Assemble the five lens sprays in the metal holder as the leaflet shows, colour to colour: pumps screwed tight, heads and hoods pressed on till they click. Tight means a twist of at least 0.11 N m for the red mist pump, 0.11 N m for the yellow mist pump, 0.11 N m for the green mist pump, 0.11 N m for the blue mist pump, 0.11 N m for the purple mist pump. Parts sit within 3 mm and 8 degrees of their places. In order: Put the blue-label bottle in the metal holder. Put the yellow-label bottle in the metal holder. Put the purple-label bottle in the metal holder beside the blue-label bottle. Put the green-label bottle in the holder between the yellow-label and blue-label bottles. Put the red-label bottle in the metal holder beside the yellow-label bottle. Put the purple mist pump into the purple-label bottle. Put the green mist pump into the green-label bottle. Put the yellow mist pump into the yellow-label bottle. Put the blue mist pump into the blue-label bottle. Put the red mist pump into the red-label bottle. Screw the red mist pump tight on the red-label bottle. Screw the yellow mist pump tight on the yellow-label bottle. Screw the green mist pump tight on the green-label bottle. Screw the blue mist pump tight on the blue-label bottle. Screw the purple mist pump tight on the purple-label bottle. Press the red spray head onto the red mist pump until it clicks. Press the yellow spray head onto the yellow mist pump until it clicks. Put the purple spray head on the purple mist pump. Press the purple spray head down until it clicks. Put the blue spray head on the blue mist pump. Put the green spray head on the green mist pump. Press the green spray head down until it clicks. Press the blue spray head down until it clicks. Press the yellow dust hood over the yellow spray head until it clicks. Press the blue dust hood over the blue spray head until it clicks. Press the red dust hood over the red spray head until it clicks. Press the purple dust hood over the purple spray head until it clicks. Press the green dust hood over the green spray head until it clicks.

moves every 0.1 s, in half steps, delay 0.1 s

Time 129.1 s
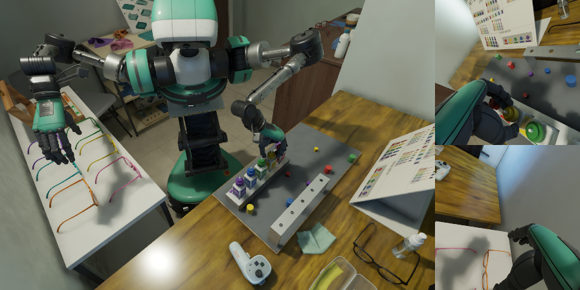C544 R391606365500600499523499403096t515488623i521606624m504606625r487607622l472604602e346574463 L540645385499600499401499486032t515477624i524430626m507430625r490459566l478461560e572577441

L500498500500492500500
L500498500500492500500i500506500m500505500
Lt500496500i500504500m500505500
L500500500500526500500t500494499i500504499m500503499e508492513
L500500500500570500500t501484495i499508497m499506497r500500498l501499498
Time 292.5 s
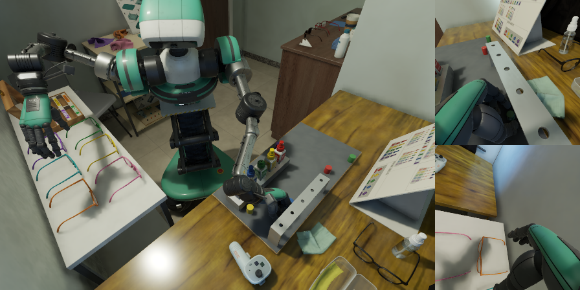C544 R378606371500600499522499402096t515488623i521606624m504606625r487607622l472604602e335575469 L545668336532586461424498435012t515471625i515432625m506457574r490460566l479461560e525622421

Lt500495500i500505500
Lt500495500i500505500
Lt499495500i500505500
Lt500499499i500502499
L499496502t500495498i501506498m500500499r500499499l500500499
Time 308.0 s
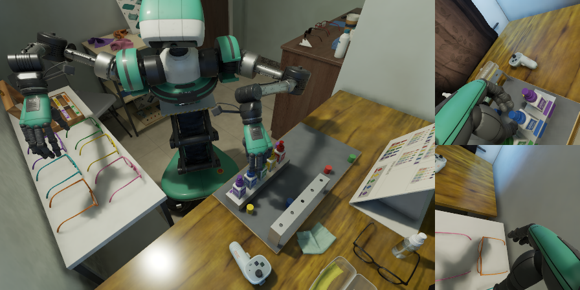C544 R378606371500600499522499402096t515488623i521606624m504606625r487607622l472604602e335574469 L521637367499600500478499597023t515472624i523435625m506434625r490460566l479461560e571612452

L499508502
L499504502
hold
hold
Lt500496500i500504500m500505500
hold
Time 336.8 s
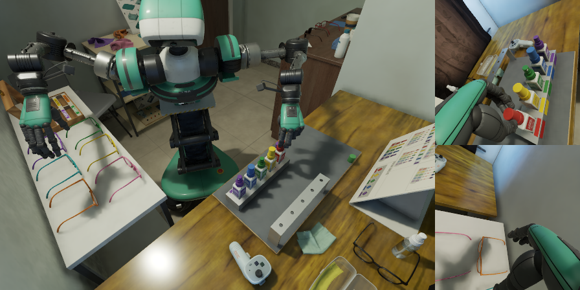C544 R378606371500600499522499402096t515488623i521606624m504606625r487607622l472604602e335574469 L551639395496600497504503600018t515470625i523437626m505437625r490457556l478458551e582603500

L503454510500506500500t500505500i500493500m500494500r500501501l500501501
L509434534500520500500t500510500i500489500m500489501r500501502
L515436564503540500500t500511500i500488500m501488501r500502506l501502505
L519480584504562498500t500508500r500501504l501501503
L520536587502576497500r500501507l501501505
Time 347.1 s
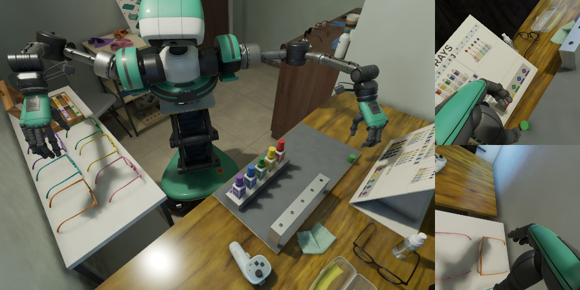C544 R378606371500600499522499402096t515488623i521606624m504606625r487607622l472604602e335573469 L621643396499600500469500595046t515484624i524423625m507423625r490459566l479461559e583603496

L515574506500494500500
L505554504498496499500
L502528501
hold
hold
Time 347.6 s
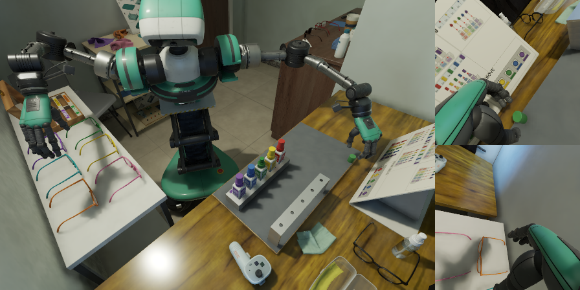C544 R378606371500600499522499402096t515488623i521606624m504606625r487607622l472604602e335573469 L625657397500600500465500594046t515484624i524423625m507423625r490459566l479461559e583605497

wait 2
L498514499t500497500i500503500m500503500
L498528499t500495500i500505500m500505500
L498534499t500495500i500505500m500505500
L498530499t500495500i500505500m500505500
L499522502t500496500i500505500m500505500
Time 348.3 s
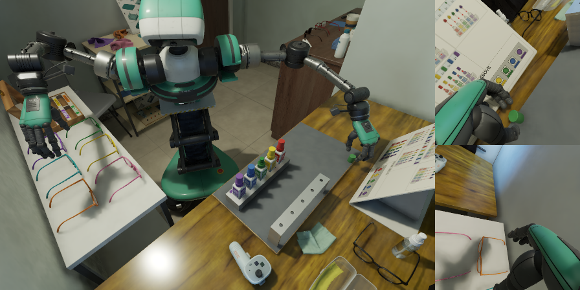C544 R378606371500600499522499402096t515488623i521606624m504606625r487607622l472604602e335573469 L624662397500600500465500594037t515480624i524428625m507427625r490459566l479461559e583606497

L499514502t500496500i500505500m500505500
L500506500t500496500i500505500m500505500
L500502500t500495500i500505500m500505500
Lt500495500i500505500m500505500
Lt500495500i500506500m500505500
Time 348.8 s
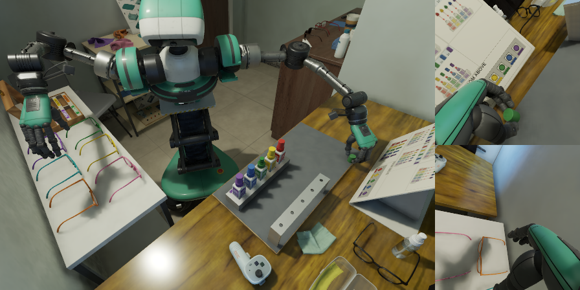C544 R378606371500600499522499402096t515488623i521606624m504606625r487607622l472604602e335573469 L624666397500600500465500594023t515473625i524435625m507435625r490459566l479461559e583606496

Lt500495500i500506500m500505500
L500494500t500498499i500501499m500501499
L500468500t501493498i499502499m499503498r500500499
L496434499t501487496i498504498m499505497r500500497l500500498
L472404494499504502500t501484495i498507498m499507497
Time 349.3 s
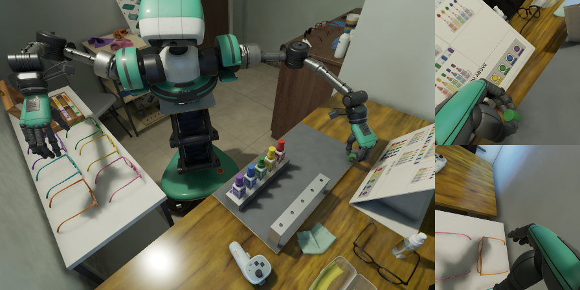C544 R378606371500600499522499402096t515488623i521606624m504606625r487607622l472604602e335573469 L624663397500600500465500594018t515471625i524439625m507438625r490459566l479461559e583606497

L442390487499510502500t501486496r500500497l501500497
L408404479500514500500m500507497r500500497
L383430473502516501500l501499498
L368456469502518501500r500500497l500500498
L362470467502518501500
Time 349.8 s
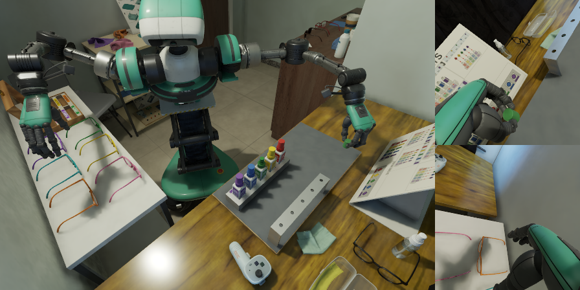C544 R378606371500600499522499402096t515488623i521606624m504606625r487607622l472604602e335573469 L607640393499600499473501596016t515469624i523439625m506438625r490460561l479460556e583603499

L360476468502518501500r500499497l500500498
L358476466500518500500
L360476468500518500500e501504451
L360476468500518503500t501487496r500499498l500499498
L361474466499518502500
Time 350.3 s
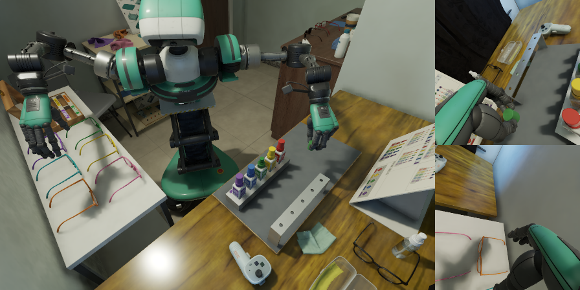C544 R378606371500600499522499402096t515488623i521606624m504606625r487607622l472604602e335573469 L570633385500600500489500599016t515469624i523439625m506438625r490459558l479460553e583604491

L362478467500516500500
L373482470500514500500r499499499l500499499
L391488476500510503500
L425504484499506502500e486500452
L457516490
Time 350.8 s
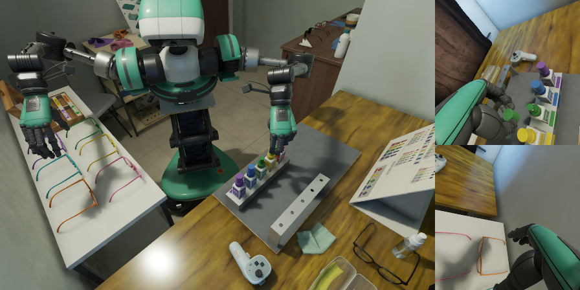C544 R378606371500600499522499402096t515488623i521606624m504606625r487607622l472604602e335573469 L537628377500600500502500600016t515469624i523439625m506438625r490457556l478458551e580606471

L482514497500502500500
L493506500
hold
hold
L502506501496500505500
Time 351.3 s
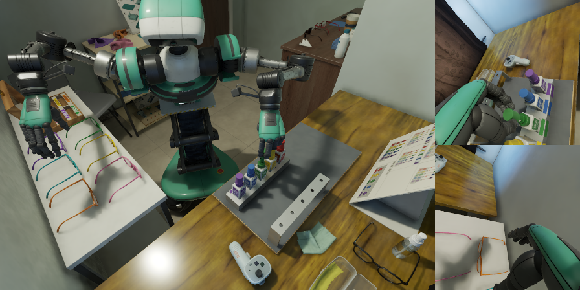C544 R378606371500600499522499402096t515488623i521606624m504606625r487607622l472604602e335573469 L531630376500600500504500600016t515469624i523439625m506438625r490457556l478458551e579607467

L503512500495500506500
L503518500496500505500
L500520500
L499522502
L500522500t500487497i499508498m500507498
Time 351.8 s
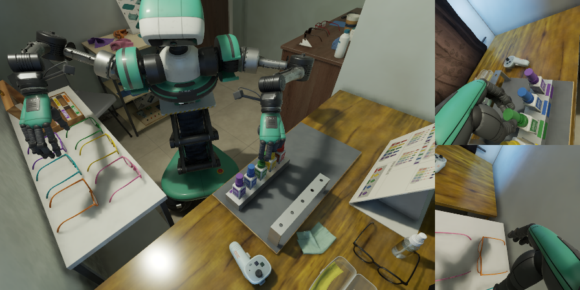C544 R378606371500600499522499402096t515488623i521606624m504606625r487607622l472604602e335573469 L531634376496600498504502600016t515469624i523439625m506438625r490457556l478458551e580608470

L500518500
L500516500
hold
hold
hold
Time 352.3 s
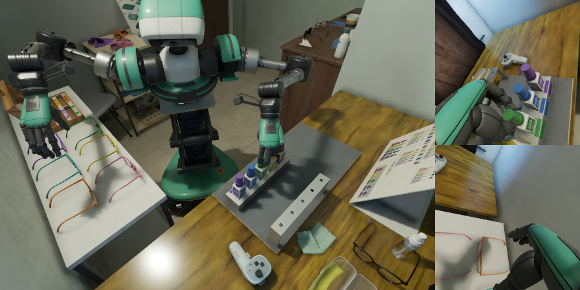C544 R378606371500600499522499402096t515488623i521606624m504606625r487607622l472604602e335573469 L531638376496600498504502600015t514470624i524440626m506438626r490457556l478458551e580609471

L500502500t502483495i499507497m500508497
L502508501t502483494i499508497m500509496
L502512501
L500514500i498508497
L500518500t503483495
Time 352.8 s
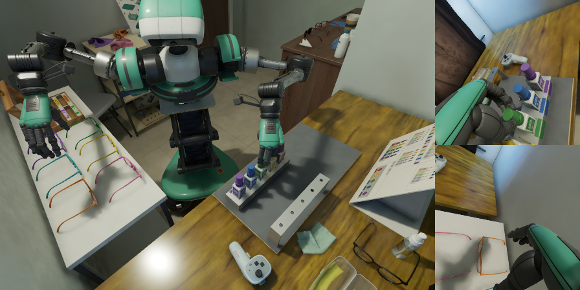C544 R378606371500600499522499402096t515488623i521606624m504606625r487607622l472604602e335573469 L531639376496600497504503600015t514469624i524441625m507439625r490457556l478458551e580609471

L500522500
L502522501
L503500500
hold
L500502500
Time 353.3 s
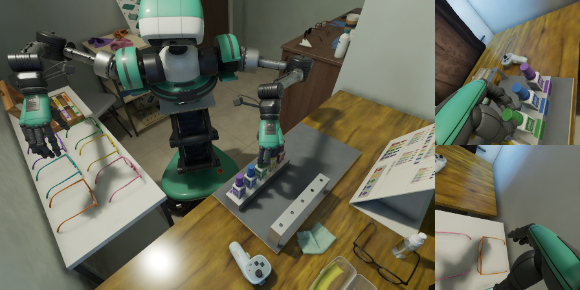C544 R378606371500600499522499402096t515488623i521606624m504606625r487607622l472604602e335573469 L531639376496600497504503600015t514470624i524441625m507439625r490457556l478458551e580610471

L499502502
hold
hold
L500500500t502489497i499504498m500505498
Lt500498500i500501500m500501500
L500498500t500501500i500499500m500499500
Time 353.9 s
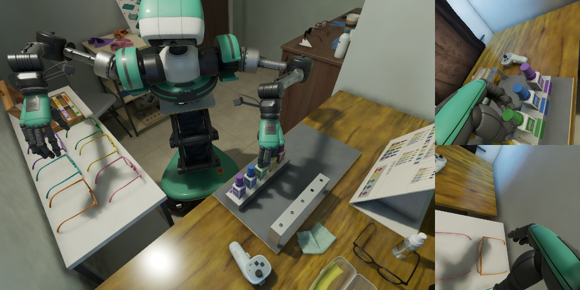C544 R378606371500600499522499402096t515488623i521606624m504606625r487607622l472604602e335573469 L531639376496600498504502600016t514470624i524441625m507439625r490457556l478458551e580610471

L500494500t500501500i500499500m500499500
L502478501t500501500i500498500m500498500
L508456506t500502500i500497500m500497500
L531434518t500507500i500491500m500492500r500501502l500501502
L554422531t501512500i500486500m500487500r500501504l500501503
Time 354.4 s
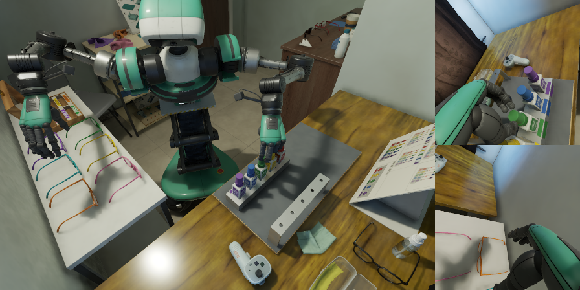C544 R378606371500600499522499402096t515488623i521606624m504606625r487607622l472604602e335573469 L532633376496600498504502600022t514473625i524437625m507435625r490457556l478458551e580608471

L568418539t501512500i500485500m500487500r501503505l501503504
L570420540t501507500r500501506l501501505
L562426537
L553438529r500499503l500500503
L539454522r500500502
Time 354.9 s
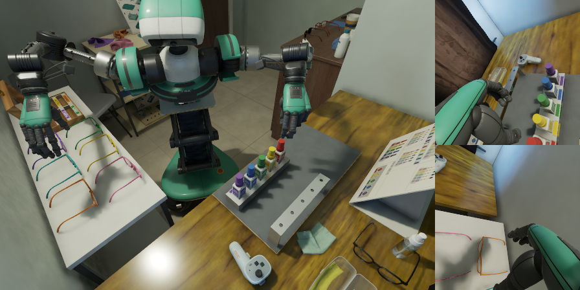C544 R378606371500600499522499402096t515488623i521606624m504606625r487607622l472604602e335573469 L549613386496600497504503600050t515486625i524421625m507421625r490459563l478460557e582603481

L528468516r500500502l500500502
L514482508
Ll501500501
L500500500
hold
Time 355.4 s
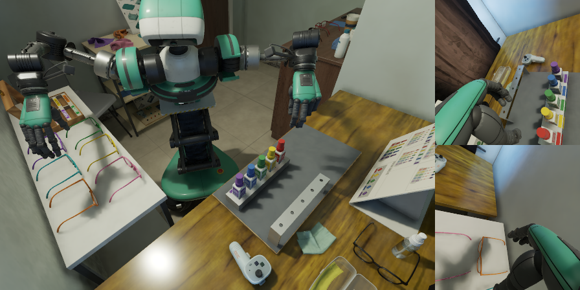C544 R378606371500600499522499402096t515488623i521606624m504606625r487607622l472604602e335573469 L554607389496600498504503600050t515486625i524420625m507421625r490459566l479461560e582601483

hold
hold
hold
hold
hold
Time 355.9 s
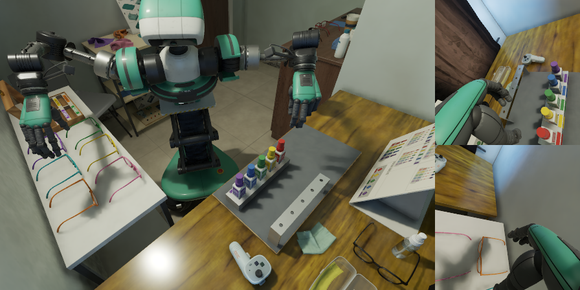C544 R378606371500600499522499402096t515488623i521606624m504606625r487607622l472604602e335573469 L554607389496600498504502600050t515486625i524420625m507421625r490459566l479461560e582601483

hold
hold
hold
hold
hold
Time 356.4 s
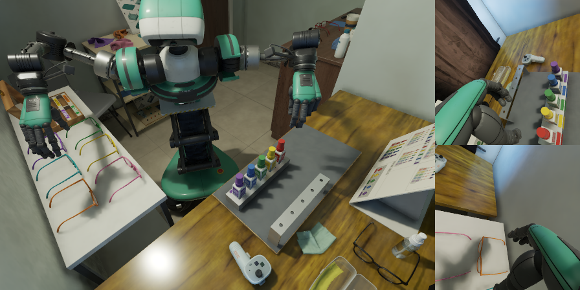C544 R378606371500600499522499402096t515488623i521606624m504606625r487607622l472604602e335573469 L554607389496600498504502600050t515486625i524420625m507421625r490459566l479461560e582601483

done
